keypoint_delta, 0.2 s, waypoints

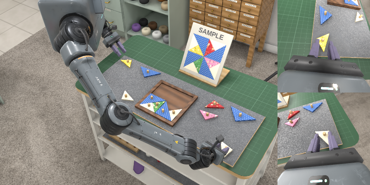R 255 1148 793, 58 55 60, 72 0 -69, 30. L -205 1146 1508, 57 62 -55, -69 0 -72, 30. Base. Camera 1217, -6 70 71, 100 9 0

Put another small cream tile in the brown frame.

R511510513504500497498500503 L500500501 B500500500
